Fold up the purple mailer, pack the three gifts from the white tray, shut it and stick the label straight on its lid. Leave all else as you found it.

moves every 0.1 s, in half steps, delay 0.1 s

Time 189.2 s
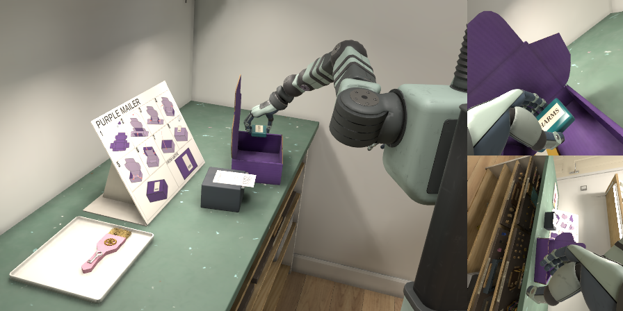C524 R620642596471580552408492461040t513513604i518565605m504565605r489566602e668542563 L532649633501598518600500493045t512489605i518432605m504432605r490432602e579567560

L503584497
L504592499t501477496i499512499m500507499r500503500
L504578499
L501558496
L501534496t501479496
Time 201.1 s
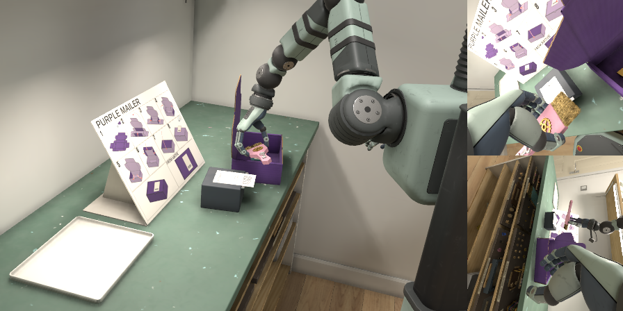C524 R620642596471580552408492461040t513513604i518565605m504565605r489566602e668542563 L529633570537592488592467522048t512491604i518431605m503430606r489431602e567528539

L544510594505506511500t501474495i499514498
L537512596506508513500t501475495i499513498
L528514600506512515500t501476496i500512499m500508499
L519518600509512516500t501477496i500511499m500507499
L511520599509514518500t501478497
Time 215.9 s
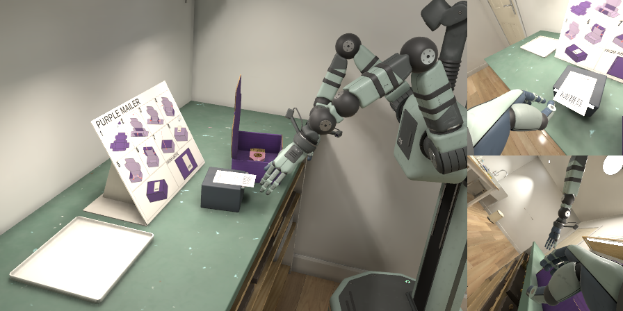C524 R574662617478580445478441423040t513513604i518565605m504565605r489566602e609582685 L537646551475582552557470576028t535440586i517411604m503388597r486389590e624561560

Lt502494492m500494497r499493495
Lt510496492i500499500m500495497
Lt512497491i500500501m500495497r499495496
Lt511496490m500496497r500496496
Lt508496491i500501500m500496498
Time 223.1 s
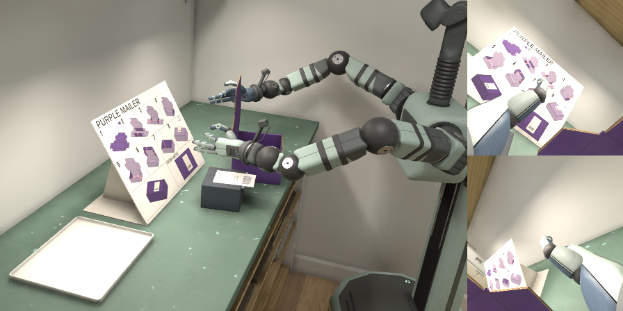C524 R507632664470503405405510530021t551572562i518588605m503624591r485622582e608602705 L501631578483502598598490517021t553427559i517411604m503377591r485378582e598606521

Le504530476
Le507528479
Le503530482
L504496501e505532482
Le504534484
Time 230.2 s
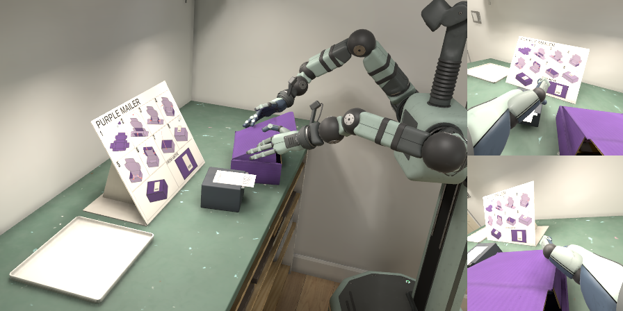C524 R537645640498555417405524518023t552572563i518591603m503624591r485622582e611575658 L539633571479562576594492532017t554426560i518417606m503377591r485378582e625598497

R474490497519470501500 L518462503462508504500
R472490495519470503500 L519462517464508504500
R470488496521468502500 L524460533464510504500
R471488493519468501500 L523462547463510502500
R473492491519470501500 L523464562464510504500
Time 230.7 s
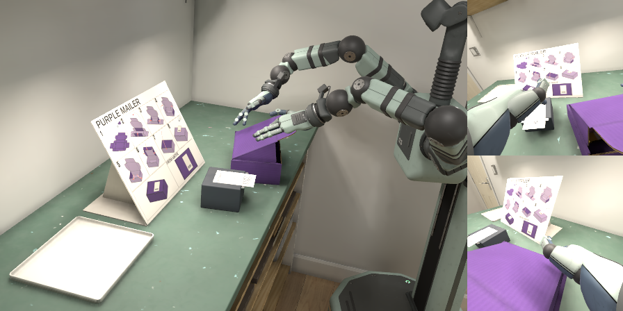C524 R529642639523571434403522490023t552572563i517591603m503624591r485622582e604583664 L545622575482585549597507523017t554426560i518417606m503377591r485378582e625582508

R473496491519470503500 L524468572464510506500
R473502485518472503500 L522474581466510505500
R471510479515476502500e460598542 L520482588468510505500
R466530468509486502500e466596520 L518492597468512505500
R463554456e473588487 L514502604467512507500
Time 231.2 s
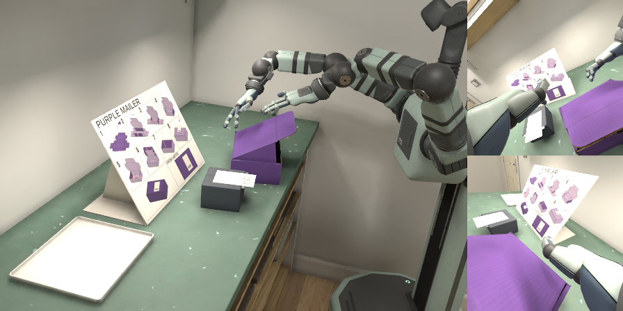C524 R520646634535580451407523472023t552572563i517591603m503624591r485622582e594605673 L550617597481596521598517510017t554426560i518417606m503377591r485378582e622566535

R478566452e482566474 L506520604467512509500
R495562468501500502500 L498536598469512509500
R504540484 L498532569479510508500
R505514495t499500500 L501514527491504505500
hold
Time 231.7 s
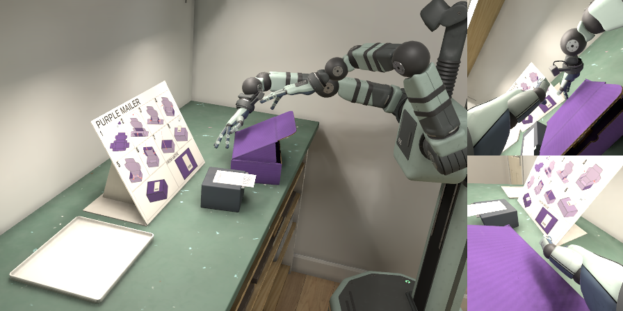C524 R517659627535580451407523471023t552571563i517591603m503624591r485622582e591614669 L550623618476597501597524496017t554426560i518417606m503377591r485378582e619564561

hold
L501498498
hold
R506500500
R508500500
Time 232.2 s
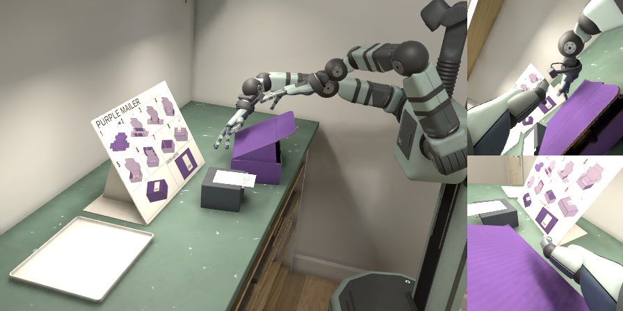C524 R517659627535580451407523472023t551571563i517591603m503624591r485622582e591614669 L550623617476597501597524497017t554426560i518417606m503377591r485378582e619564561

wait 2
R506498498
hold
Lt499501500i500499500
Lt510509507i500494498m500501500
Lt518532522i500484493m500504501r501502502
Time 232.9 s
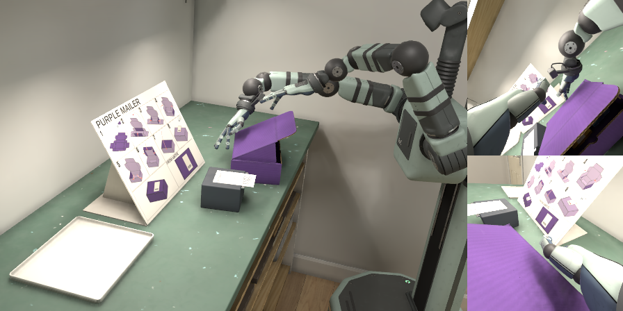C524 R517659627535580451407523472023t551571563i517591603m503624591r485622582e592613668 L550623617476597501597524497020t556428561i518415605m503377591r485378582e619564561

Lt507560534i500480489m500507500r503505503
Lt474578530i500483488m500510499r504509505
Lt444574509i500487490r503506502
Lt452548495i500493494m500504499r502503501
Lt473524490r501502501
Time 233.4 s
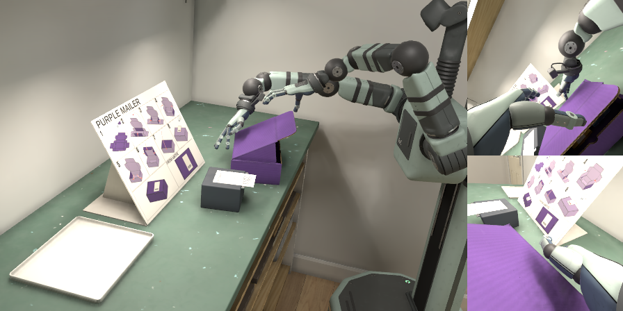C524 R517659627535580451407523472023t551571563i517591603m503624591r485622582e592613668 L550623617476597501597524497081t531517598i518392591m503388591r489387587e619564561

Lt492508494r500502501
Rt499500499 Lt496502497
Lt499500498
R508500498 L499506498t498500499
R513500496502498501500 L494532500
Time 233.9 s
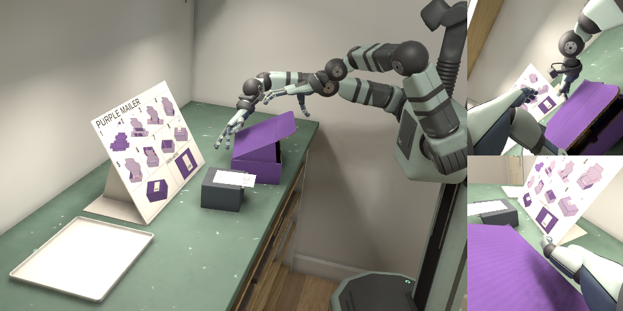C524 R517659627535580451407523472023t550571562i517591603m503624591r485622582e592613668 L550623617475597501597525497081t514531589i518390590m503389591r489389588e619564561

R518498497t499500500 L488554501501500502500e465524508
R514498498 L487558499
L492550500
L498540501
R506498500 L502532499501498502500
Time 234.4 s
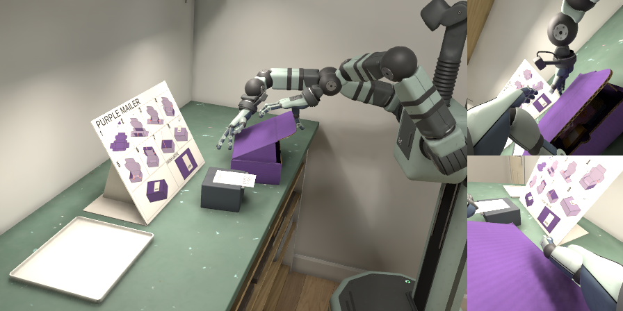C524 R519659626535581452407523471023t550571562i517591603m503624591r485622582e592609667 L546637618475597501597525497081t513531589i518390590m503389591r489389588e612569563

L502530499
Rt499500500 L499530498499500504500
Ri500498501 L491528498499500513500
L481526499501500520500
Ri500496502 L471524500502500522500
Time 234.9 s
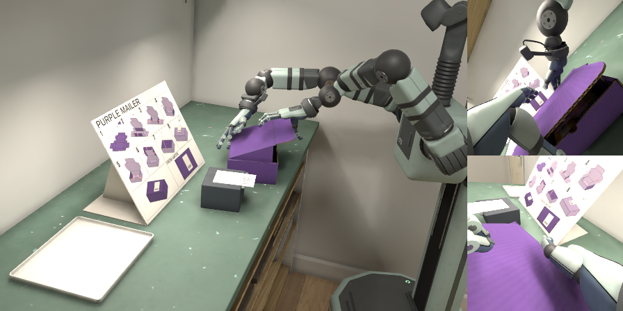C524 R519658627534581452407522472027t549571562i516598600m503624591r485622582e592609667 L546644618468595501595532497081t512531589i518390590m503389591r489389588e609572567

R509502495499498498500 L460522499501500520500
Rt500500499 L454524498500498515500t501500500
Rt501500500 L450524499
L459520501
Rt502500500 L470510498501500502500
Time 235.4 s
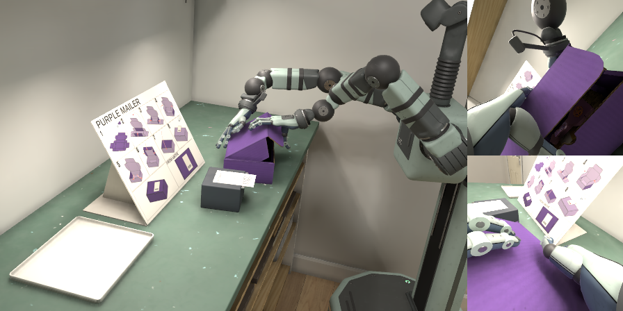C524 R519658627534581452407523472028t549572562i515601598m503624591r485622582e592609667 L535650618457590501590544497081t513531589i518390590m503389591r489389588e605578571

Rt501500501i501495503 L482508497
L489510497
Rt501500500
Rt501500500 Lt501500499m500500499
hold
Ri501495503
L491510498i500499500
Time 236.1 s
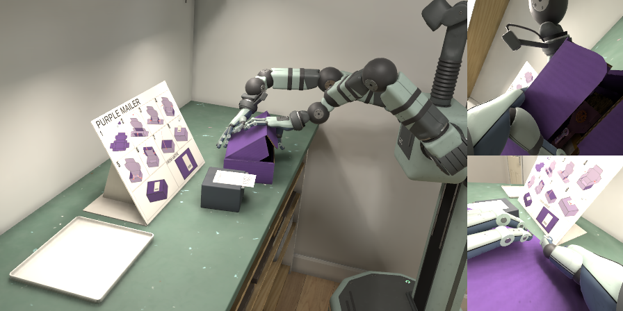C524 R519658627534581452407523472030t551572562i514605596m503624591r485622582e592609667 L533650618454589502589546497081t514532588i518390590m503389590r489389588e604578571

Ri501495503 L491510498499498498500
L489510499499500502500
L489510499499500504500
Ri501497502 L498506499t500500501i500500499
L518496497
L539480498498498492500t499500501
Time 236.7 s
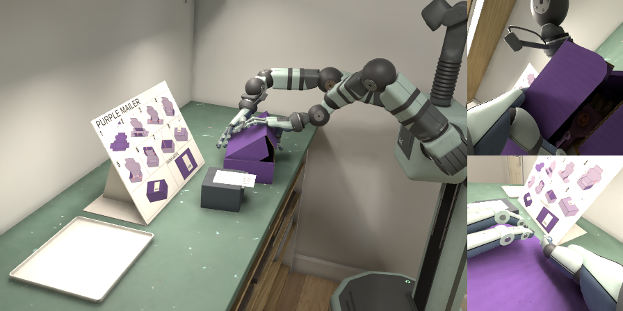C524 R519659627534581452407523472030t551572562i514604596m503624591r485622582e592609667 L534649618450587502587550497081t514532589i518390589m503389590r489389588e605578572

L551464498
Ri500498501 L553456498t499499500e525470485
Ri500498501 L547448497t499499500
L538440496501500502500i500501501
Ri501499500 L534432497501500504500
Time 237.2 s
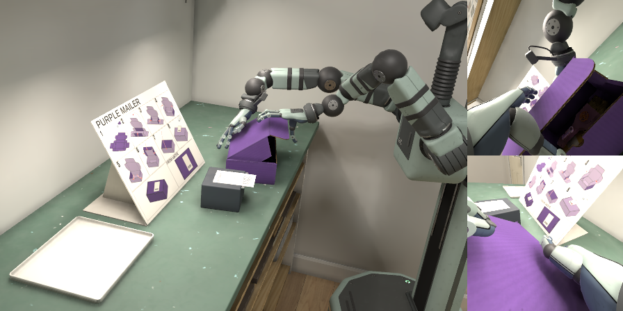C524 R519659627535581452407523471028t551571562i515600599m503624591r485622582e592609667 L546637618452588502588548497081t512531589i518390589m503389590r489389588e613569569

L527438499499500504500t501500500
Ri500499501 L516464500
Ri500499500 L506488498
Ri500499501
hold
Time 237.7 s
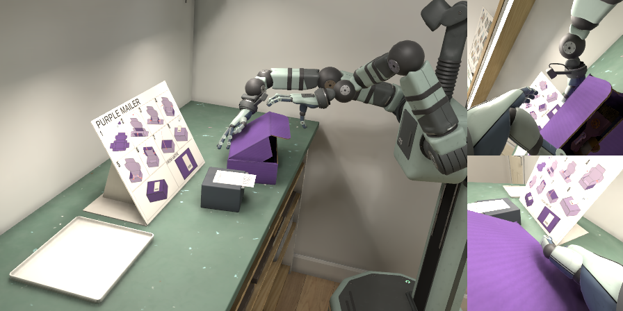C524 R520659627535581452407523471026t551571562i515597600m503624591r485622582e592609667 L549629618450587501587550497081t513531589i518390590m503389590r489389588e618565567

L502498499t500498503i500502502m500503503r500502502
L502490499t500495505i500506504m500506505r500506505
L500484500t500492507i500509507m500509507r500509507
L499482498t500490508i500510508m500510508r500511508
Rt499500500 L499484498t500492505i500510507m500511507r500511507
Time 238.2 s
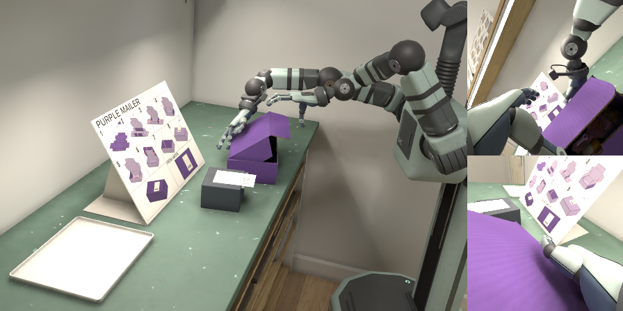C524 R520659627535581452407523471026t551571562i515597601m503624591r485622582e592609667 L549627618450587501587550497081t513525595i518397595m503396596r489396594e619564566

L499488498t500495503i500511507m500511507r500511507
L500492500t500495502i500511506m500511505r500511505
L500494500t500495503i500511504m500511503r500511503
L499494498t500494503i500511502m500511501r500511501
L498494499t500493503i500510501m500511500r500511500
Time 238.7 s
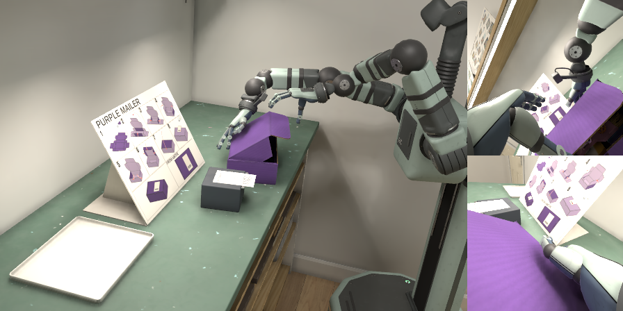C524 R520659627535581452407523471026t550571562i515597601m503624591r485622582e592609667 L548624618450587501587550497081t513514602i518416605m503416605r490416602e620564565

L498494499t500493503i500509500m500511500r500510500
L499496498t500492502i500505500m500505500r500505500
L499494498t500491501i500504500m500504500r500503500
Rt499500500 L499494498t500491500
L500496500t500495500
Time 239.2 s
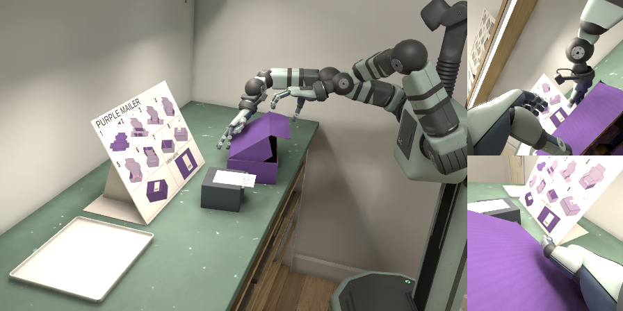C524 R520659627535581452407523471026t550571562i515597601m503624591r485622582e592609667 L547623618450587501587550497064t513502605i518425605m504425605r490425602e620564565

Lt500495500
L502498499t500495500i500503500m500502500
Rt499500499 Lt499500500i500499500m499500500
Lt500498500i500499500m500499500
R501500498 L499506498t500499500i500499500m500499500
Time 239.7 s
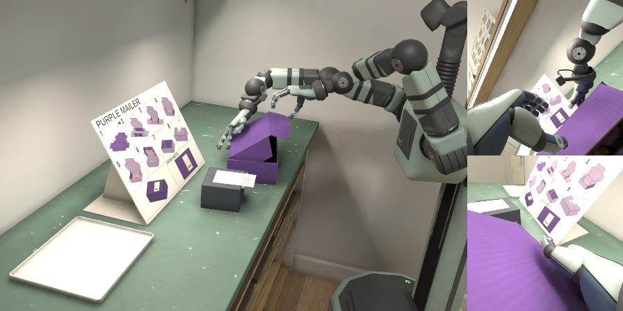C524 R520659627535581452407523471027t549571562i515597601m503624591r485622582e592609667 L547622618450587501587550497058t513497605i518426606m503427605r490426602e620564565

R493500496 L493528498
R487500499e492550508 L487548497
R492500502500502500500e494536510 L483552498
Rt501500500 L481546499502502499500
L479540498501502498500
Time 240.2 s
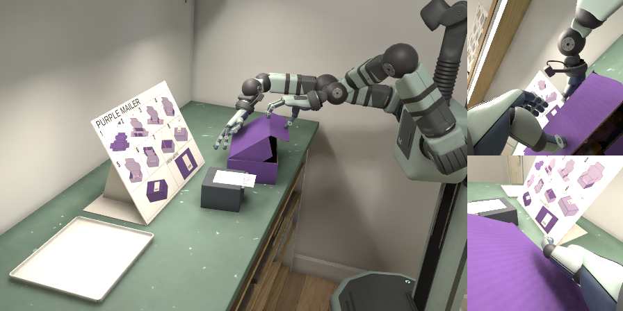C524 R517659627535580452407523472026t549571561i515597601m503624591r485622582e591616669 L543633618451587502587549497057t512496604i518426606m503426605r490426602e614568567

Rt502500501 L472536497500500494500
L466532499500500492500
L463526502500500492500
Ri501498501 L463518500500500492500t500497500
L466512499500500492500
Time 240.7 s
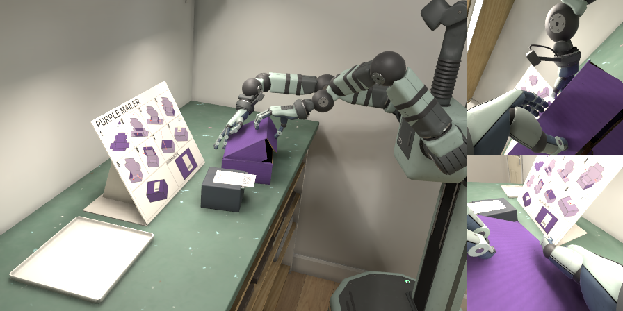C524 R517659627535580452407523472027t551571562i516598600m503624591r485622582e591616669 L533642618459591502591541497060t512499604i518426606m503426605r490426602e607574567

L481504499t501494500
Lt501493501
L499498498t501492501
Ri501496502
L498500499499500498500t502491501
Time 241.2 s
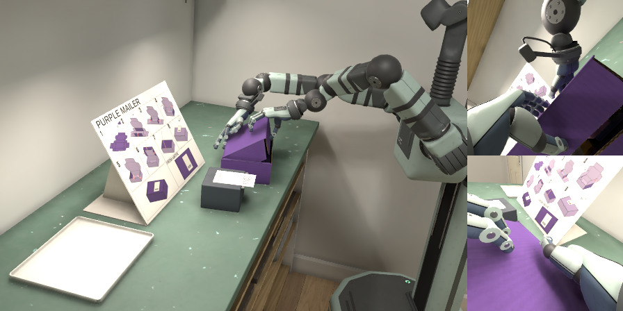C524 R517659627535580452407523472027t551571562i516599600m503624591r485622582e591616669 L532642618460592502592540496059t512498604i518426606m503426605r490426602e606575567

L491504498499502490500t502491500e487514491
L487510497500504484500
L483514498500504479500t502492500
L487514497500502477500
L498518499500500477500
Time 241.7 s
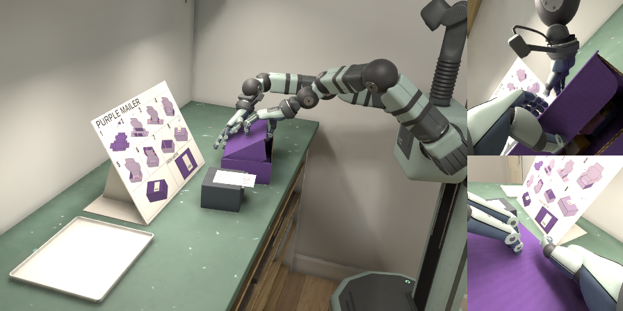C524 R517659627535580452407523472027t551571562i516598600m503624591r485622582e591616669 L529646618478597502597523494056t514495604i518426605m503425605r490426602e603578565

L506520498499500482500t500494500
L512522497498500486500
L514524498499500490500i500501500m500503501
L516524498500500492500i500502500m500504501
L520524497500500492500t499494500i500501500m500502501
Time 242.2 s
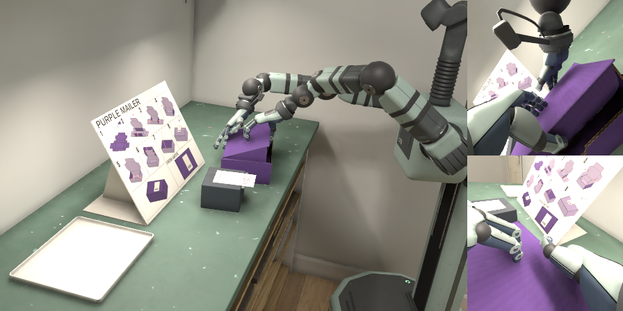C524 R517659627535580452407523472027t551571562i516599600m503624591r485622582e591616669 L532649618485599501599516494062t513496604i518423605m503420605r490426602e602579565

L526526497499500490500t500490500i500505501m500504501r500504500
L528526496499500490500t500481499i500512500m500509500
L528526496499500490500t501469495i500520499m500514499
L524526497499500490500t503458489i499527498m500518499
L514526498t503465490i499523498
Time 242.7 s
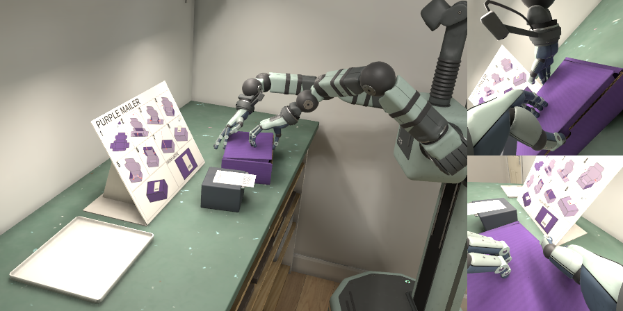C524 R517659627534581452407523472027t551571562i516599599m503624591r485622582e591616669 L537655617489599501599511493029t513477603i517438605m503431604r490429602e602580565

Ri501496502 L503522497t502475492i500518497m500512499r500503500
Ri501496502 Lt501489497i500506499m500505500r500506500
L499518498t501497500i501501500m500500501r500509500
Ri501495503 Lt500503501i500496501m500496501
hold
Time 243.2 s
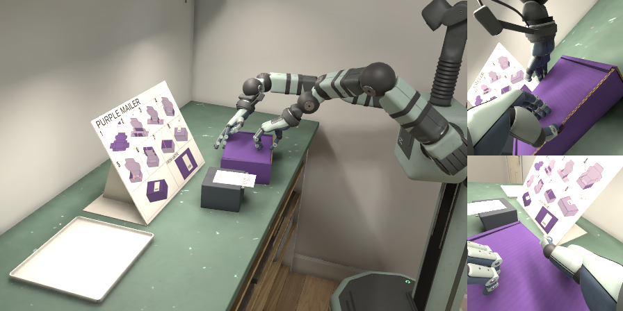C524 R517659627534580452407523472029t551571562i516601598m503624591r485622582e591616669 L538655617490600501599510494024t512476603i517443604m503437604r490438602e602580565

R496494499501500502500 L503508497500502500500t500505501i500494501m500496501
R472478504501506502500i501495503 L509478495500502508500t500505501
R462460513501508502500 L517444493501502518500t500506501i501494501m500497501
R489446528500506500500 L522418496503502524500t500507501i501497501m500501500r500496500
R513436538 L522424496502502522500t500509501i500495501m500498500r500493500
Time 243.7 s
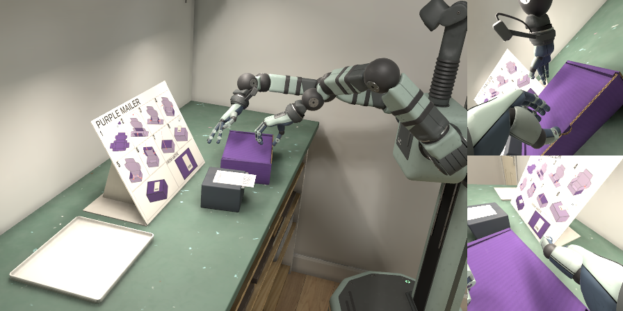C524 R511652630532581450406523476026t551571562i516597601m503624591r485622582e591616669 L539645616479598502598521492035t512482604i518436605m503434605r490438602e607574562

R518434543e506472523 L514456498t500511500i500492500m500495500r500490500
R516446535e505484517 Lt500510500i500492500m500493500r500491500
R509472518t499500500e503492510 Lr500494500
Lm500497500
hold
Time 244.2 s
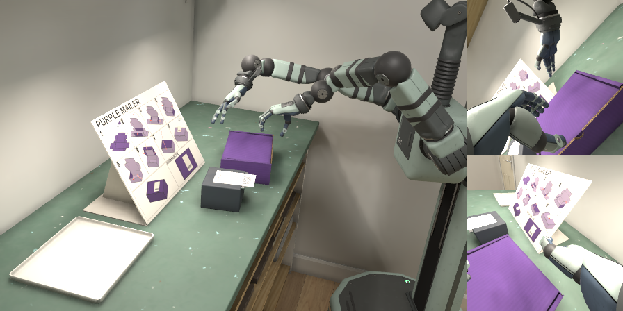C524 R513641637532581450406523477026t550571562i516597601m503624591r485622582e592611673 L540640616475597503596525492055t512495604i518427605m503427605r490426602e609571561

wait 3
Rt499500500
hold
hold
Li500499500
Lt500502500i499496500m500507498r500502500
Lt500507500i497491500m501524488r500518495
Rt501500500 Lt500512500i496488499m501532473r501533480
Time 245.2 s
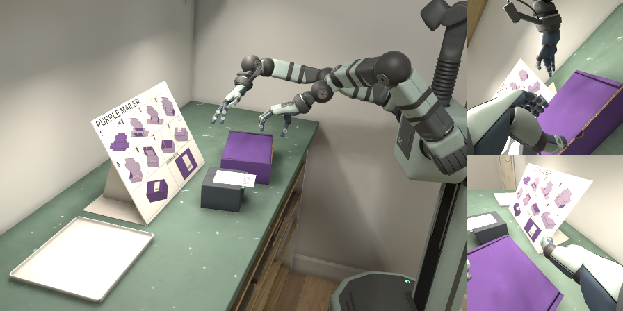C524 R513641637532581450406523477026t549572562i516597601m503624591r485622582e592611673 L541640616475597503596525492056t512496604i517424606m503431604r490428602e609571561

Lt500513499i496489498m502527463r502535461
Lm501513471r501520461
Rt501500500 Lr501506475
hold
hold
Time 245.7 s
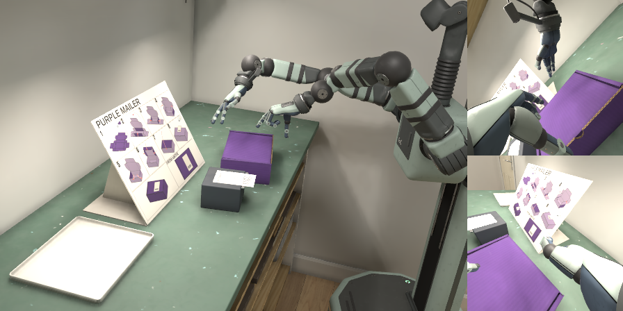C524 R513641637532581450406523477026t550572562i516597601m503624591r485622582e592611673 L541640616475597503596525492060t512510603i513411604m505463563r491466557e609571561

Rt501500500i503503498r501494506 Lr500500499
hold
Rr501494506
Rr501496503
hold
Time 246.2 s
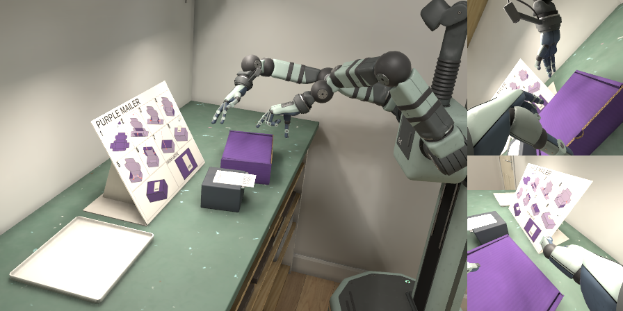C524 R513641637532581450406523477026t551572562i519596601m503624591r487614590e592611673 L541640616475597503596525492060t512510603i513411604m505464563r491466556e609571561

hold
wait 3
L501498458499504513500t500497501i500509502e497502459
L499498419500506523500t500494501i500512501e500502419
L498500401503506524500t500491501i500513501
L496500402503506524500t500490500i500511500
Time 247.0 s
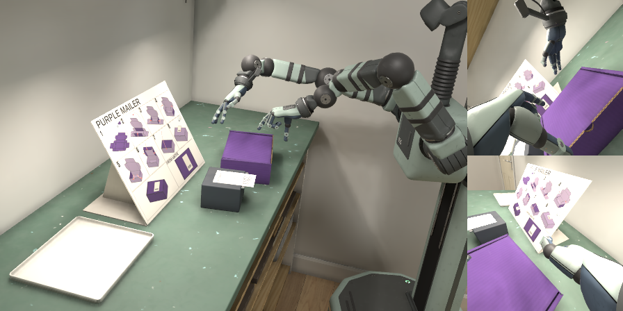C524 R513641637532581450406523477026t551572562i519596601m503624591r487613590e592611673 L539639603462593504592538489048t512504605i513423605m505464563r491466556e610571547

L495500406503506526500t500489500i500511500
L495500408503504526500t500489500i500511500
L495500406503502526500t500489500i500505500
L495500406503500526500t500490500i500504500
L495502406505500526500i501509499m500500499r500500499
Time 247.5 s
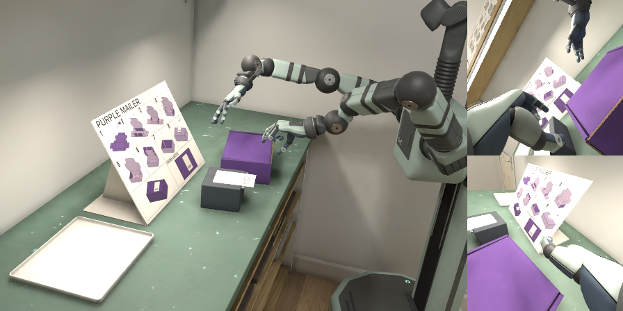C524 R513641637532581450406523477026t551572562i519597601m503624591r487613590e592611673 L537639576441580508579560487026t512488605i513436605m505464563r491466556e617580518

L495502408504500524500t500502500i500501500r501500500
L495500406504496524500t500501500r501500500e552602394
L497498414504496524500t501496500i500501500r500500501e550596418
L500498446502496516500t500497500i499499500r499500500e530558457
L500496484t500498500
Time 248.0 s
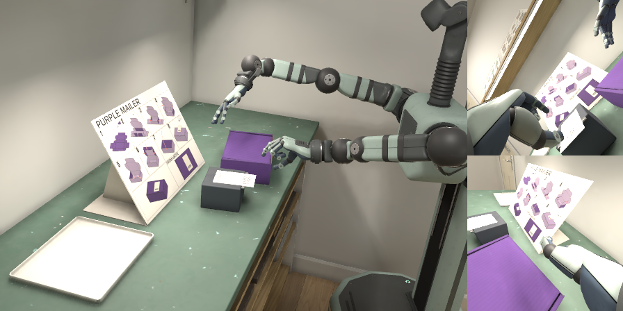C524 R513641636532581451406523477026t551572562i519597601m503624591r487613590e592611673 L535640554426567509567574492020t513484605i513439605m505464562r492466556e629602494

Li500498500m500500501
hold
hold
hold
hold
